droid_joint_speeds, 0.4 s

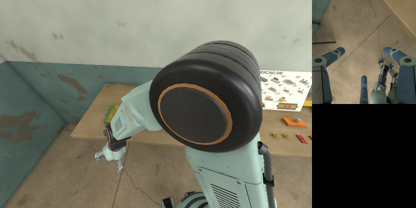R joints -44 21 122 26 20 111, 286 370 943, 2 34 -94, -2 -94 -34, 103, tips 0 -59 146, 52 30 147, -51 30 147. Torso joints 286. Base. Head -12 46. Camera 52 194 1538, 68 -14 -72, -20 -98 0

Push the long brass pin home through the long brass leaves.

[0.02, -0.01, 0.01, 0.01, 0.01, -0.03, 0.29, 0.000, 0.006, 0.000, -0.007, -0.005, 0.000, 0.007, -0.004, 0.000, 0.000, -0.001, 0.000, 0.001, 0.00, 0.00]
